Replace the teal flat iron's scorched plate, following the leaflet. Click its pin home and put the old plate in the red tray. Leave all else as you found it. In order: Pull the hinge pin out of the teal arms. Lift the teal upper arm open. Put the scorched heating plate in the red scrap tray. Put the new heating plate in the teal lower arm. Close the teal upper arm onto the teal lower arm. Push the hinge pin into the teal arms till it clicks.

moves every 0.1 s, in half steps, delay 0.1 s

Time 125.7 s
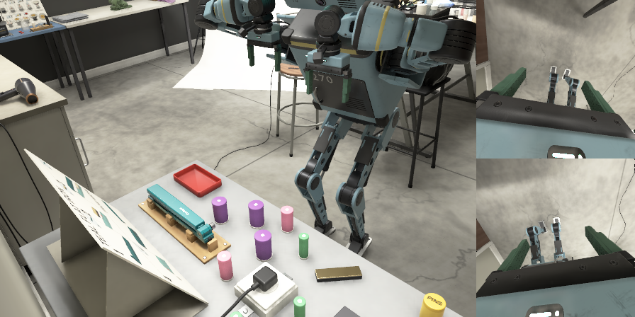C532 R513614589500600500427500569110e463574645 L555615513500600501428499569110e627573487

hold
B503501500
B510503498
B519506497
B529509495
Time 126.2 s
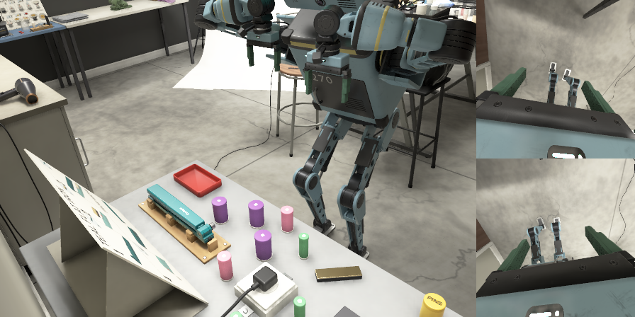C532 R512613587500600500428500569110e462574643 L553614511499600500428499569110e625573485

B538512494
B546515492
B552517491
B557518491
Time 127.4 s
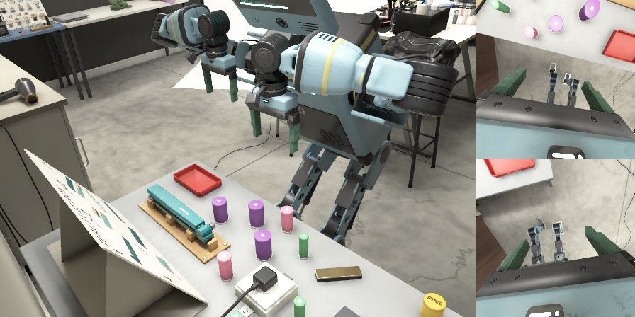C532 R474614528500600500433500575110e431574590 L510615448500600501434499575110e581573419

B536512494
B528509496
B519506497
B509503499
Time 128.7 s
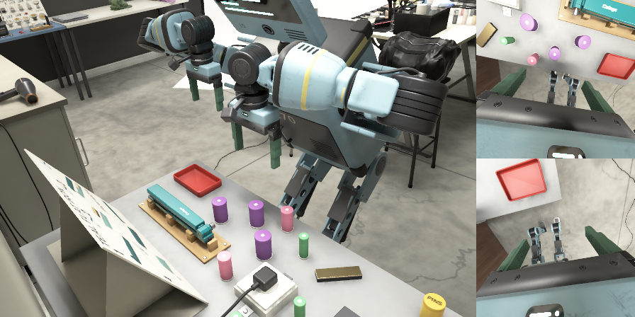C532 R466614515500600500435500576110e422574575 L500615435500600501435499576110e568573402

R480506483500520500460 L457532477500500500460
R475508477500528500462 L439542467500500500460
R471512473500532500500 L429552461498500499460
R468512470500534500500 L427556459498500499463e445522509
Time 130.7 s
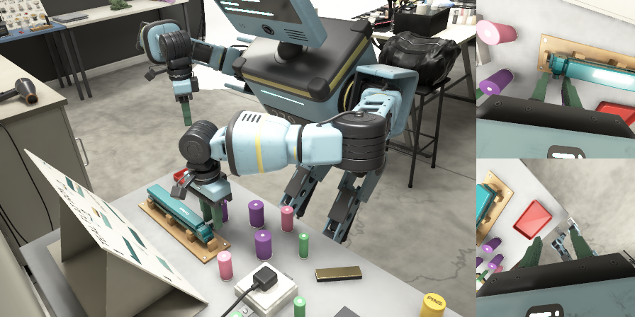C532 R452619502500600500484500599055e421575571 L472649419501600500435500576029e547590403

L500512500
hold
hold
L500500500500500500471
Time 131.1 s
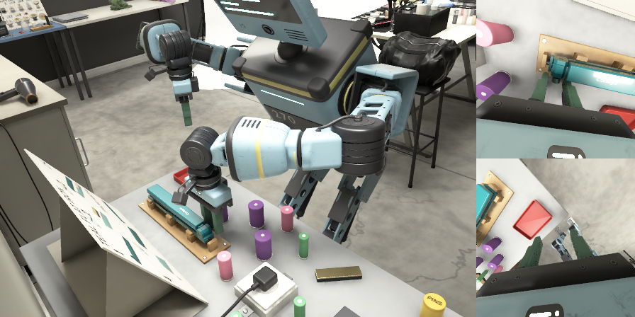C532 R452619502500600500484500599055e421575571 L472652419500600500435500576029e547592403

hold
hold
hold
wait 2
L508500506
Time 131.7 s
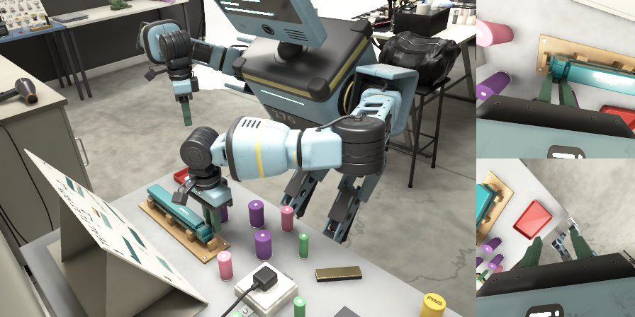C532 R452619502500600500484500599055e421575571 L472652419500600500435500576014e547592403

L515500513e510488498
L521500518500500500500e514488496
L526500522
R502498501 L529500522
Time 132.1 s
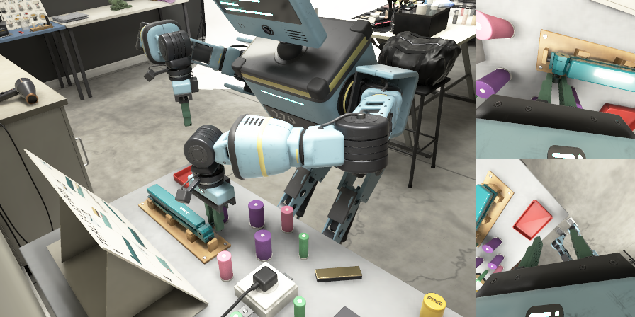C532 R451619502500600500484500599055e421575571 L474652420499600500435500576014e549590402

L524502515
L518512500
L515524489
L509534489
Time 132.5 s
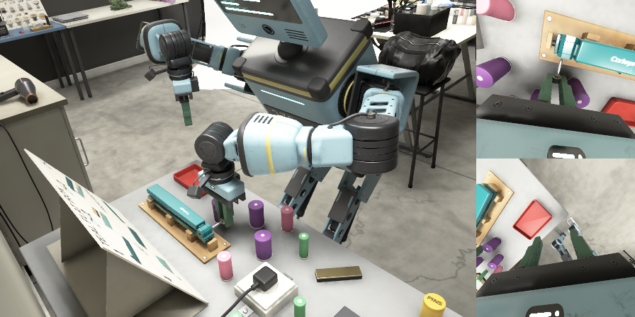C532 R452618502500600500484500599055e421575571 L479652424500600500435500576014e553590401

L502536494
L500528500
L500518500500500500514
L500508500
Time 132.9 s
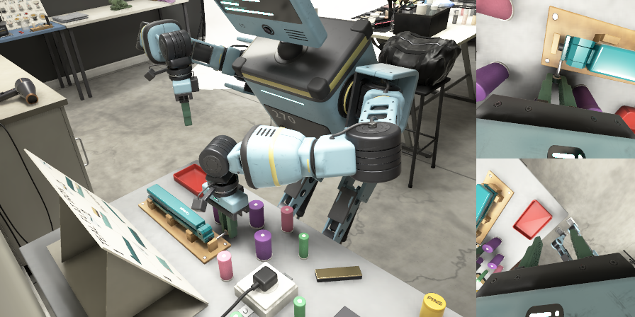C532 R452618502500600500484500599055e421575571 L480659422500600500435500576014e554594400

hold
hold
hold
hold
R498502490500506500500 L500488500
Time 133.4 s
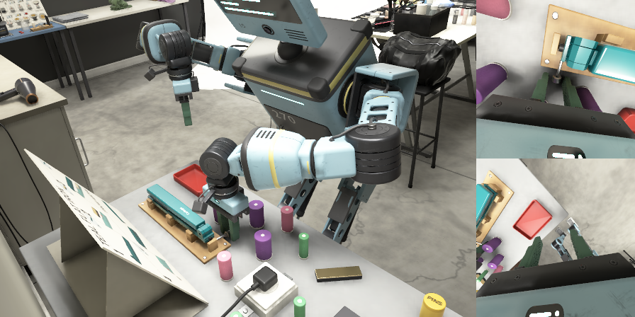C532 R452618502500600500484500599055e421575571 L480661422500600500435500576028e554595400

R495506478500512500500 L500472500
R493510462500520500500 L500446500
R489514448500530500500 L500426500
R488516437500536500500 L504424495e509462505
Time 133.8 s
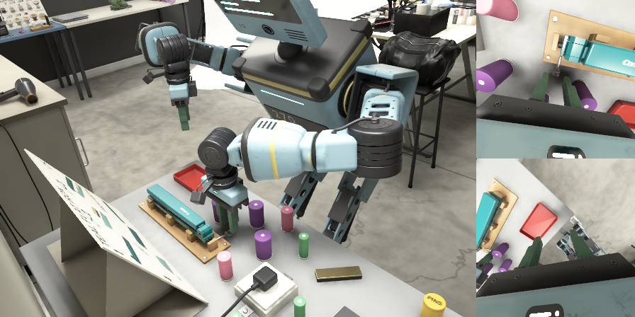C532 R450620496500600500496500600055e422575567 L480652422500600500435500576028e554592400

R486516433500536500500 L510436488e516464503
R487516434499536502500 L525456471
R487518434499538502500 L537474453
R487518432499538502500 L549486439
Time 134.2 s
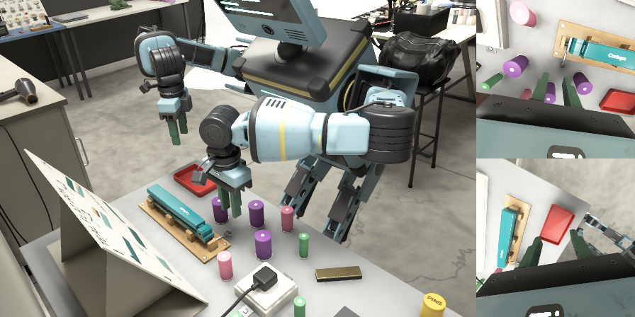C532 R447623483500600501520499598055e424575554 L483640419500600500435500576028e558585400

R487516432500536500500 L554490433
R487516434498536499500e520502446 L548494444
R486516436497536500500e521500450 L536496457
R486516436499536502500 L522496474
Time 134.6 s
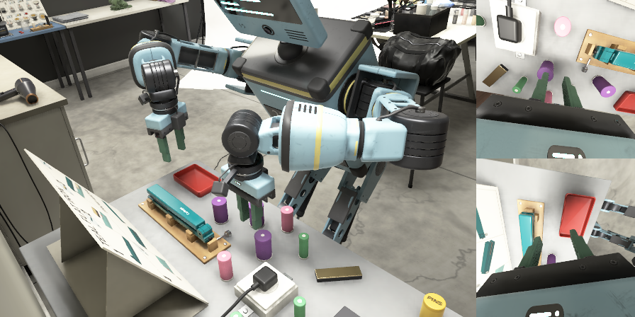C532 R445627468501600501548499588055e428576542 L494638406500600500435500576028e571587397

R490516434500536500500 L511498483
R497518432500536500500
R504516430499532502500 L503500497
R515516426499518502500
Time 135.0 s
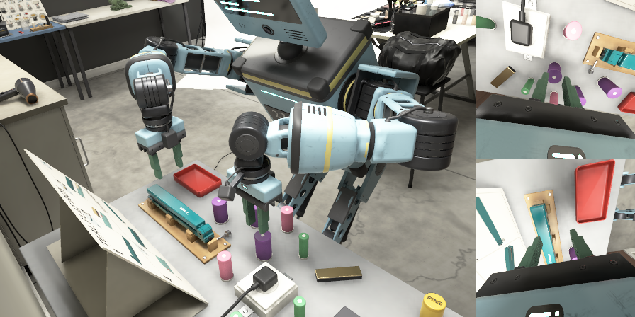C532 R442631451500600501572499569055e434578528 L497637401500600500435500576028e574587396

R522516427
R522520446
R516526466
R506524484
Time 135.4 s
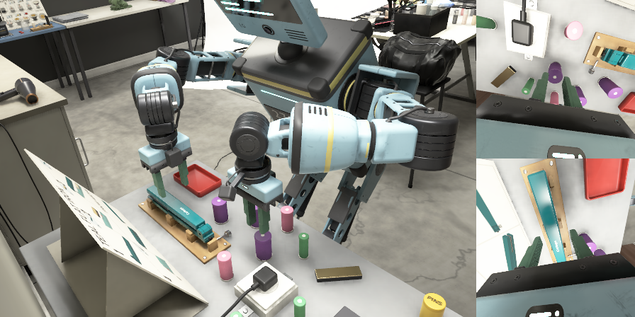C532 R447635438500600500576500565055e444582514 L497637401500600500435500576028e574587396

R501520496
R500512500
hold
hold
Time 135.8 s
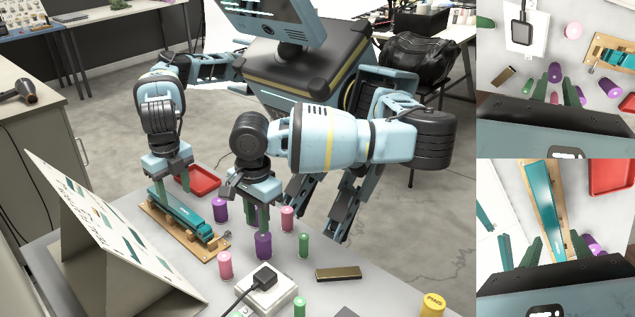C532 R447638436500600500576500565055e445585512 L497637401500600500435500576028e574587396

R497510500
R496522499
R494532498500498500500
R496538499
